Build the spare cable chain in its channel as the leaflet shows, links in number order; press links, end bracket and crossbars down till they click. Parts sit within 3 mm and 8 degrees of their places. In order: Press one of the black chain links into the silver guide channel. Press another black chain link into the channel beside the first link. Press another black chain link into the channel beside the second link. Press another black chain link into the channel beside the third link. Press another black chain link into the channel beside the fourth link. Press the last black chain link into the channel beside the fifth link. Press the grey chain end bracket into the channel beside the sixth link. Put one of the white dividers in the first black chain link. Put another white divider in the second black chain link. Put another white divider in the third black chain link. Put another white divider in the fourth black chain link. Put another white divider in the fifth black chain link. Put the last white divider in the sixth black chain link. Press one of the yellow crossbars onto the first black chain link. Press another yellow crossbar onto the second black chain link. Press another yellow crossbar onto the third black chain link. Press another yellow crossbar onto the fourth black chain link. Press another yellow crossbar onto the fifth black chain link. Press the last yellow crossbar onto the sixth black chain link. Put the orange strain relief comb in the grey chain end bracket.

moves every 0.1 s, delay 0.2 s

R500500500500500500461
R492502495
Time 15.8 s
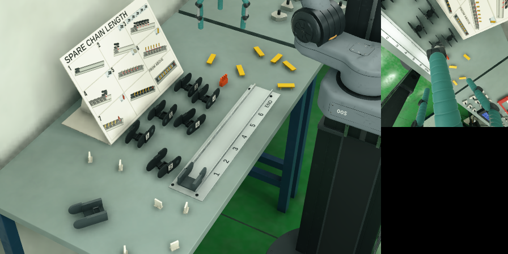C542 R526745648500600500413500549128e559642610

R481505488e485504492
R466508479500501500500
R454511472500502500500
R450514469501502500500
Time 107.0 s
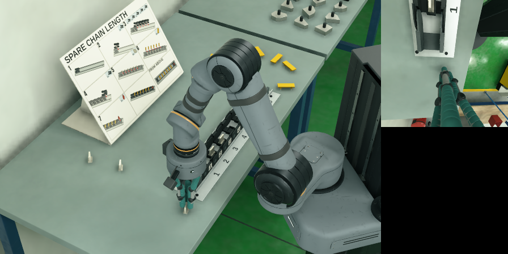C542 R501807524500600500596500529007e525682507

hold
hold
R499498500
R500487500
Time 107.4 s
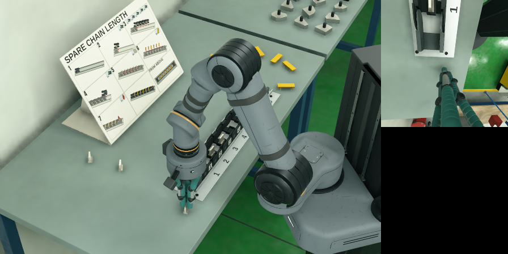C542 R501807524500600500596500529006e525682507

R501473503500501500500
R506463514499502500500
R512459527499503500500
R518468541499505499500
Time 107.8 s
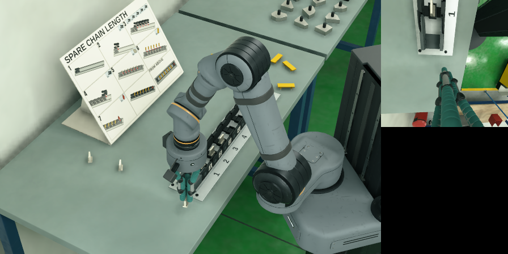C542 R501799525500600501596500528006e530679505

R522480551500505498500
R524489555500505499500
R525494557500506499500
R525498557500506499500
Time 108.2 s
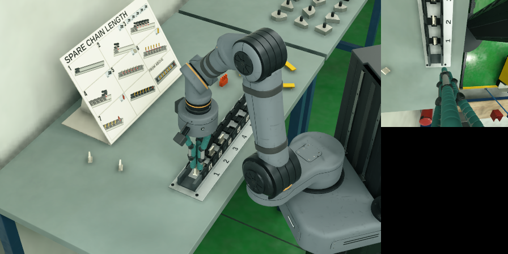C542 R509786543499600500598501522006e538675507

R525501557501506499500
R524503556501506499500
R525504556501506500500
R525507556501505500500
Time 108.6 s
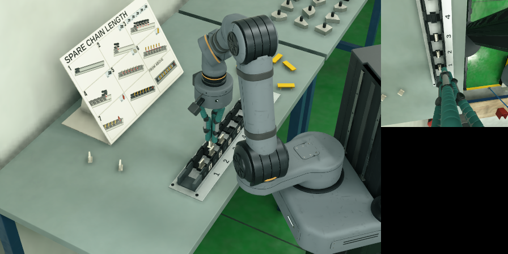C542 R519786568500600499599500513005e536676522

R524510555501505500500
R522517552501505500500
R519523545501504500500
R511527527
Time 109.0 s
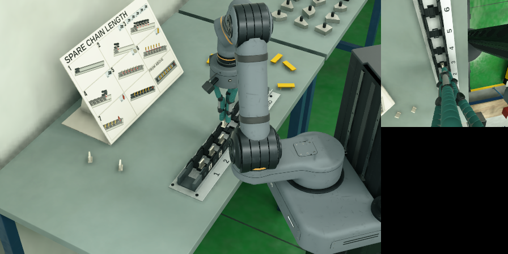C542 R530790592500600498600500505005e536681543

R504526509
R500517500e500509503
R499507499
R499501500
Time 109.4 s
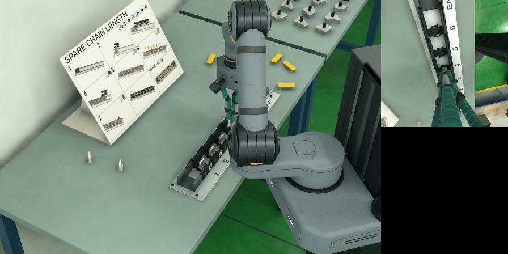C542 R534801602500600498600500502005e537687559

hold
hold
hold
R500504499
R500508498500501501500
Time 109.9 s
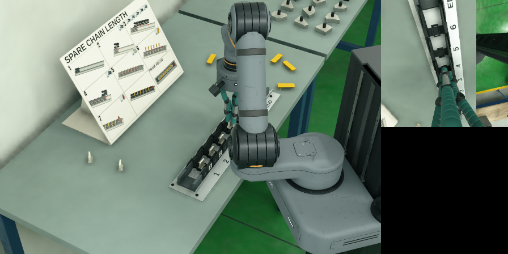C542 R534801602500600499600500502005e537689559

R500509499
R501508501
R501506501
R501506501
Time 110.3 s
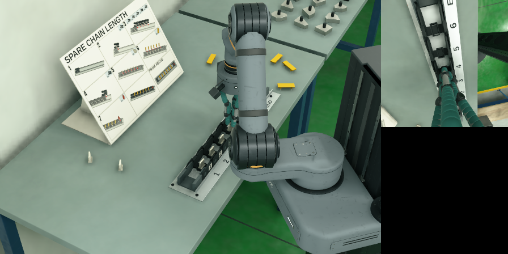C542 R534804602499600499600501501005e538690560

R500505500
R500506500
R500505500
R500504500
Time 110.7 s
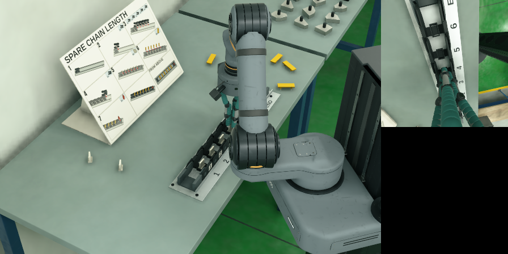C542 R534805602499600499600501501005e538690560

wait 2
R499498499
R499495498501499500500
R500498500
R501503501
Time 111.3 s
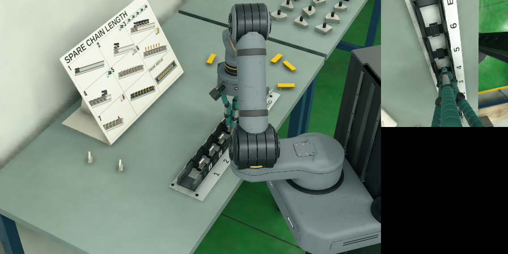C542 R534805602499600500600501501005e538690560

R501505502
R500505501
R500505500
hold
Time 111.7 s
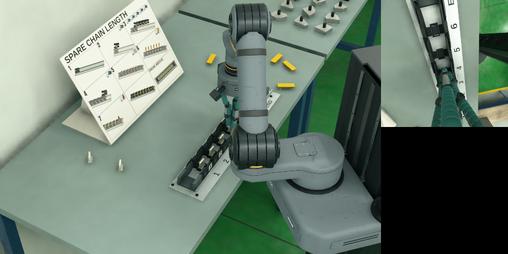C542 R534805602499600500600501502005e538690560

hold
R500504500
R500503500
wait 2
R499498499
R498495498
R500498500
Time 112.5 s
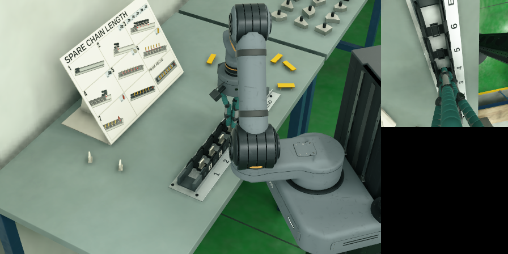C542 R534805602499600500600501502005e538690560

R501504501
R501506502
R500505501
R500505501
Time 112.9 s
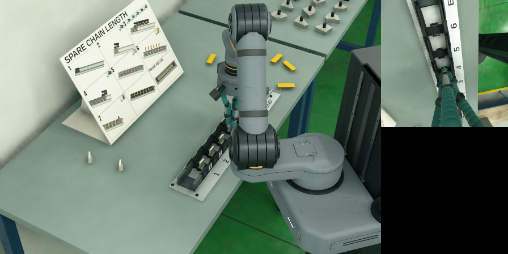C542 R534805602499600500600501502005e538690559

R500506501
R500505500
R500504500
hold
